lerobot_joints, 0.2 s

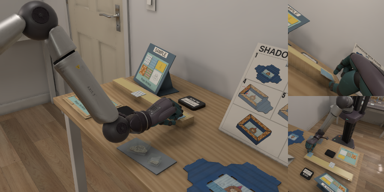R joints -26 71 -29 89 -6 -67 29, 738 135 39, 71 27 -65, 61 23 76, 10, tips 15 29 124, 15 65 125, 6 43 74, -10 40 66, -21 39 59. Torso joints 666. Base. Camera 421 -691 533, 22 88 -43, 97 -26 -2
{"j1.pos": -25.9, "j2.pos": 70.8, "j3.pos": -28.8, "j4.pos": 89.3, "j5.pos": -6.2, "j6.pos": -67.2, "j7.pos": 29.3, "grip.pos": 11, "thumb_x.pos": 15.2, "thumb_y.pos": 28.8, "thumb_z.pos": 124.3, "index_x.pos": 15.3, "index_y.pos": 65.0, "index_z.pos": 125.3, "middle_x.pos": 6.4, "middle_y.pos": 43.3, "middle_z.pos": 73.8, "ring_x.pos": -9.6, "ring_y.pos": 40.2, "ring_z.pos": 65.7, "little_x.pos": -21.4, "little_y.pos": 39.2, "little_z.pos": 59.4, "t1.pos": 666.3, "forward.pos": 0.0, "left.pos": 0.0, "turn_left.pos": 0.0}

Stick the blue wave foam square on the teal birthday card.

{"j1.pos": -25.7, "j2.pos": 71.6, "j3.pos": -28.5, "j4.pos": 87.5, "j5.pos": -5.8, "j6.pos": -66.2, "j7.pos": 29.1, "grip.pos": 11, "thumb_x.pos": 15.3, "thumb_y.pos": 29.5, "thumb_z.pos": 124.0, "index_x.pos": 15.2, "index_y.pos": 64.7, "index_z.pos": 125.2, "middle_x.pos": 6.3, "middle_y.pos": 43.3, "middle_z.pos": 73.9, "ring_x.pos": -9.6, "ring_y.pos": 40.1, "ring_z.pos": 65.8, "little_x.pos": -20.9, "little_y.pos": 39.2, "little_z.pos": 58.9, "t1.pos": 666.3, "forward.pos": 0.1, "left.pos": 0.0, "turn_left.pos": 0.0}
